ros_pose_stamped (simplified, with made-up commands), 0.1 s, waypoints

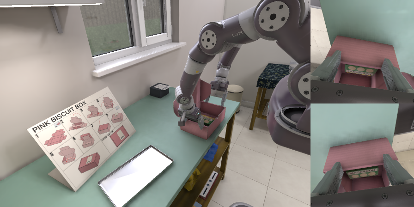R 446 -261 89, 0 43 -90, -100 0 0, 86. L 450 4 87, -1 -43 -90, 100 -1 0, 86. Base. Camera 115 655 600, 59 -66 -47, -77 -63 -8
right_pose: {position: {x: 0.4461, y: -0.2605, z: 0.0889}, orientation: {x: -0.690, y: 0.689, z: 0.158, w: 0.154}}
right_gripper: {position: 0.0855}
left_pose: {position: {x: 0.4504, y: 0.0045, z: 0.0866}, orientation: {x: 0.694, y: 0.685, z: -0.156, w: 0.154}}
left_gripper: {position: 0.0863}
base: {forward: 0.0000, left: 0.0000, turn_left: 0.000}

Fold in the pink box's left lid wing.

right_pose: {position: {x: 0.4461, y: -0.2587, z: 0.0811}, orientation: {x: -0.687, y: 0.693, z: 0.156, w: 0.152}}
right_gripper: {position: 0.0862}
left_pose: {position: {x: 0.4509, y: 0.0216, z: 0.1148}, orientation: {x: 0.693, y: 0.688, z: -0.157, w: 0.150}}
left_gripper: {position: 0.0593}
base: {forward: 0.0001, left: -0.0005, turn_left: 0.000}
